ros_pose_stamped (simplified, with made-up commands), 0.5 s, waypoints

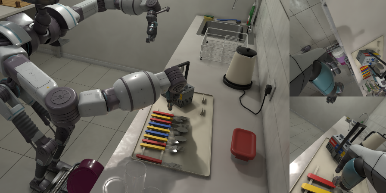R 846 -6 965, 1 4 -100, 5 100 4, 4, tips 21 41 153, 24 76 155, 9 54 93. L 588 413 1139, 16 -99 0, -1 0 100, 29, tips 22 -34 153, 30 -82 155, 6 -83 154. Base. Camera 1009 -1040 1699, -23 80 -56, 94 32 7
right_pose: {position: {x: 0.8461, y: -0.0061, z: 0.9653}, orientation: {x: 0.023, y: 1.000, z: 0.019, w: 0.002}}
right_gripper: {position: 0.0036}
right_thumb: {thumb_x: 0.0213, thumb_y: 0.0409, thumb_z: 0.1534}
right_index: {index_x: 0.0241, index_y: 0.0756, index_z: 0.1553}
right_middle: {middle_x: 0.0087, middle_y: 0.0540, middle_z: 0.0932}
left_pose: {position: {x: 0.5881, y: 0.4128, z: 1.1392}, orientation: {x: 0.704, y: 0.054, z: 0.059, w: 0.706}}
left_gripper: {position: 0.0286}
left_thumb: {thumb_x: 0.0215, thumb_y: -0.0335, thumb_z: 0.1529}
left_index: {index_x: 0.0298, index_y: -0.0825, index_z: 0.1548}
left_middle: {middle_x: 0.0060, middle_y: -0.0825, middle_z: 0.1544}
base: {forward: 0.0000, left: 0.0000, turn_left: 0.000}

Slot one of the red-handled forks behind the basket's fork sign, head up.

right_pose: {position: {x: 0.8457, y: -0.0205, z: 0.9332}, orientation: {x: 0.023, y: 1.000, z: 0.019, w: 0.003}}
right_thumb: {thumb_x: 0.0215, thumb_y: 0.0409, thumb_z: 0.1535}
right_index: {index_x: 0.0241, index_y: 0.0759, index_z: 0.1554}
right_middle: {middle_x: 0.0087, middle_y: 0.0540, middle_z: 0.0933}
left_pose: {position: {x: 0.5880, y: 0.4128, z: 1.1393}, orientation: {x: 0.704, y: 0.054, z: 0.059, w: 0.706}}
left_gripper: {position: 0.0287}
left_thumb: {thumb_x: 0.0217, thumb_y: -0.0337, thumb_z: 0.1530}
left_index: {index_x: 0.0297, index_y: -0.0820, index_z: 0.1549}
left_middle: {middle_x: 0.0060, middle_y: -0.0821, middle_z: 0.1543}
base: {forward: -0.0001, left: -0.0001, turn_left: 0.000}
